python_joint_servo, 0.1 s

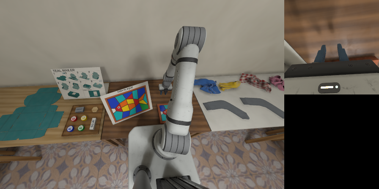R joints 13 45 118 0 17 -9, 505 -101 63, 1 0 -100, -5 -100 0, 32. Torso joints 601. Base. Camera -5 145 820, 56 -4 -83, -8 -100 0
arm.servo_j([0.221, 0.779, 2.062, -0.005, 0.289, -0.164])
arm.gripper.move(0.032)
torso.move(0.601)
base.move(0.000, 0.000, 0.000)

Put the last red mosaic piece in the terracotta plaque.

arm.servo_j([0.130, 0.824, 1.930, -0.003, 0.360, -0.099])
